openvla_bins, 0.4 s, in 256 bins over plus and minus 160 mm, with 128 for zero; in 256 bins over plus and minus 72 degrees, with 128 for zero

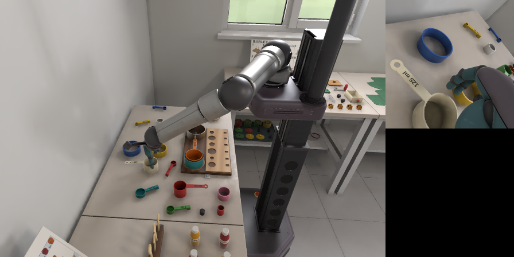R -191 136 1129, -1 81 59, -31 -56 76, 77, tips 15 1 124, 24 92 125, 6 92 125, -10 41 66, -21 39 60. Base. Camera 845, 2 -81 -59

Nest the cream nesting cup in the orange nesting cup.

128 135 134 128 128 128 202 128 128 128 128 128 128 128 128 128 128 128 128 128 128 128 128 128 128
